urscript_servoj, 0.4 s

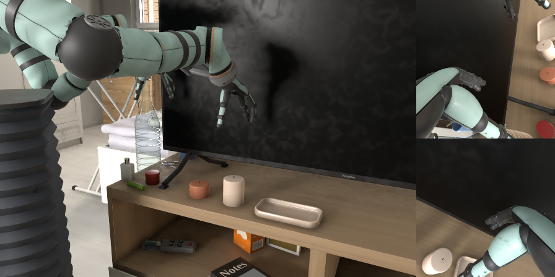R joints 52 36 -42 80 64 -69 40, 594 -134 217, 0 0 -100, 92 39 0, 81, tips 13 -10 103, 18 89 104, 3 90 105. L joints 25 -2 -26 118 33 -129 73, 430 69 258, 0 0 -100, -100 0 0, 81, tips 13 10 103, 18 -89 104, 3 -89 105. Torso joints 257. Camera 284 -906 390, 29 92 -25, 95 -30 0
servoj([0.9089, 0.6352, -0.7415, 1.4019, 1.1146, -1.2130, 0.6915]) # right
rq_move(0) # right
set_thumb([0.013, -0.010, 0.103]) # right
set_index([0.018, 0.089, 0.104]) # right
set_middle([0.003, 0.090, 0.105]) # right
servoj([0.4319, -0.0303, -0.4476, 2.0605, 0.5676, -2.2523, 1.2813]) # left
rq_move(0) # left
set_thumb([0.013, 0.010, 0.103]) # left
set_index([0.018, -0.089, 0.104]) # left
set_middle([0.003, -0.089, 0.105]) # left
set_torso([0.257])

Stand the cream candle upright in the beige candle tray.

servoj([0.9089, 0.6381, -0.7220, 1.4263, 1.1088, -1.2353, 0.7027]) # right
servoj([0.4717, 0.0223, -0.4783, 2.0771, 0.6462, -2.3052, 1.3766]) # left
set_torso([0.242])
